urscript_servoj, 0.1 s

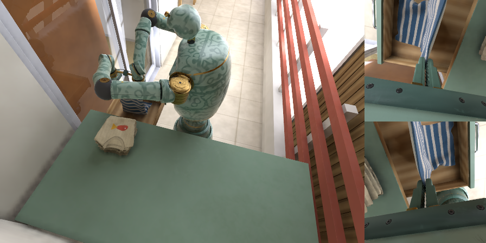R joints 123 -17 -116 96 125 -69 122, 357 123 920, 11 0 -99, 1 -100 0, 5. L joints 108 28 -109 94 -105 92 36, 492 122 919, -10 -1 -99, 0 100 -1, 4. Torso joints 286. Base. Camera -74 850 1811, 11 -56 -82, -96 -27 5
servoj([2.1535, -0.2903, -2.0168, 1.6704, 2.1870, -1.2126, 2.1337]) # right
rq_move(243) # right
servoj([1.8867, 0.4842, -1.8994, 1.6460, -1.8296, 1.6031, 0.6237]) # left
rq_move(245) # left
set_torso([0.286])
set_base([0.000, 0.000, 0.0000])

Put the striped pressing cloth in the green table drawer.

servoj([2.0516, -0.3134, -1.9944, 1.6060, 2.1268, -1.2694, 2.1717]) # right
rq_move(255) # right
servoj([1.8612, 0.5182, -1.9196, 1.6564, -1.8504, 1.5736, 0.6152]) # left
rq_move(255) # left
set_torso([0.287])
